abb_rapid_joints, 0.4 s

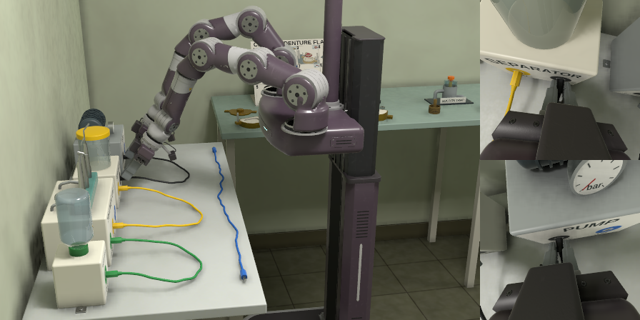R joints 13 37 56 64 -34 -14 23, 569 -281 62, 60 0 -80, -1 -100 0, 14. L joints -36 71 1 81 77 -22 -46, 572 -86 62, 63 0 -78, 0 -100 0, 14. Torso joints 784. Base. Camera 430 1860 843, -11 -93 -36, -99 12 -2
T_ROB_R: MoveAbsJ [13.3,36.8,55.6,63.7,-34.0,-13.8,22.9], vmax, fine, tool0;
T_ROB_R: g_MoveTo 14.4;
T_ROB_L: MoveAbsJ [-35.8,70.5,0.7,81.1,76.9,-21.7,-46.3], vmax, fine, tool0;
T_ROB_L: g_MoveTo 14.1;
Set_torso [783.8];
Set_base [0.0,0.0,0.0];

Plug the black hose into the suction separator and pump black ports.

T_ROB_R: MoveAbsJ [13.5,33.8,58.8,64.3,-31.3,-15.6,20.0], vmax, fine, tool0;
T_ROB_R: g_MoveTo 0.3;
T_ROB_L: MoveAbsJ [-36.4,68.8,2.0,82.7,74.6,-22.5,-43.2], vmax, fine, tool0;
T_ROB_L: g_MoveTo 0.2;
Set_base [1.1,0.0,0.1];
